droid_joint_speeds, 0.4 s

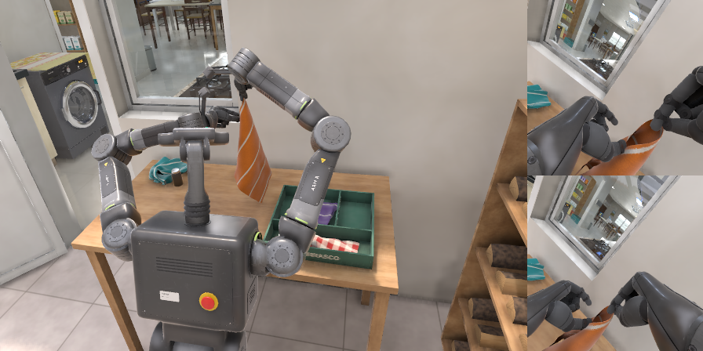R joints 155 20 -80 77 86 -84 47, 563 -20 1187, 33 9 -94, 91 25 34, 0, tips 8 51 119, 19 39 120, 7 45 63, -10 43 56, -22 42 51. L joints 134 32 -73 115 52 -83 148, 575 10 1112, 58 -74 -34, -79 -62 0, 17, tips 15 -24 125, 15 -70 125, 6 -43 75, -10 -40 66, -22 -39 60. Torso joints 90. Base. Camera -551 -347 1605, 82 21 -53, 20 -98 -6

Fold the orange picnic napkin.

[0.00, 0.00, 0.00, 0.00, 0.00, 0.00, 0.00, 1.00, 0.000, 0.000, 0.000, 0.000, 0.000, 0.000, 0.000, 0.000, 0.000, 0.000, 0.000, 0.000, 0.000, 0.000, 0.000, -0.09, 0.00, -0.07, 0.05, -0.02, -0.05, -0.03, 0.82, 0.000, 0.000, 0.000, 0.000, 0.000, 0.000, 0.000, 0.000, 0.000, 0.000, 0.000, 0.000, 0.000, 0.000, 0.000, 0.000, 0.000, 0.000, 0.000]
